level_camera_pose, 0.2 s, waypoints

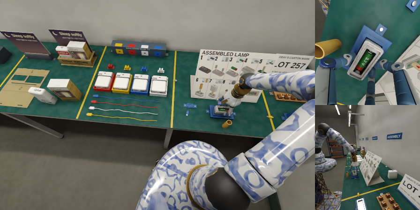R 398 746 378, -4 100 -4, 9 4 100, 37, tips 0 -39 146, 9 19 140, -9 19 140. Base. Camera 787, 0 88 47, 100 0 0
R599686345496600496509504600037t500500500i500500500m500500500 B500500500

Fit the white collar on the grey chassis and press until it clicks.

R599686345496600497510503599068t500488500i524505505m477505505 B501500500
